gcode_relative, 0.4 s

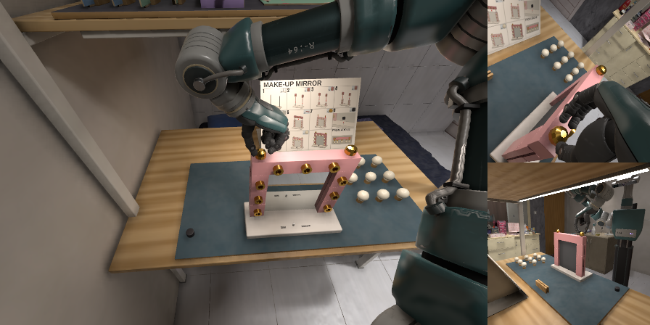R 442 -166 301, 0 0 -100, 1 -100 0, 23, tips 12 27 124, 24 65 125, 6 64 124, -10 42 56, -22 41 52. Base. Head -17 45. Camera 132 -27 592, 68 -21 -71, -29 -96 0

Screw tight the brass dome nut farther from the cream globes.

G91 G1 X-1.5 Y0.5 Z0.5 A0.3 B-0.3 C42.2 S31.5
M100 (thumb) 2.1 -3.5 0.9
M100 (index) -0.1 2.8 0.0
M100 (middle) 0.0 4.4 1.0
M100 (ring) 0.1 -1.2 6.0
M100 (little) 0.5 -1.8 5.1
